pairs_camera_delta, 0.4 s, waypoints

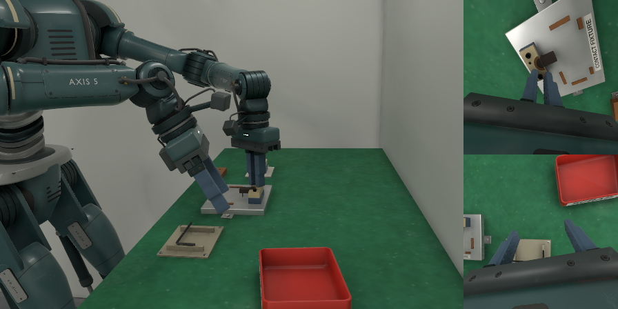R -18 66 719, 52 83 21, 2 23 -97, 80. L 55 57 981, 5 97 22, -63 -14 76, 12. Base. Camera 336, -4 -97 -23

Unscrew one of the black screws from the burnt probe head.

R: position x=+0 y=+0 z=+0 | L: position x=+0 y=+0 z=+0 rotation rx=+3.0 ry=+49.7 rz=+11.5
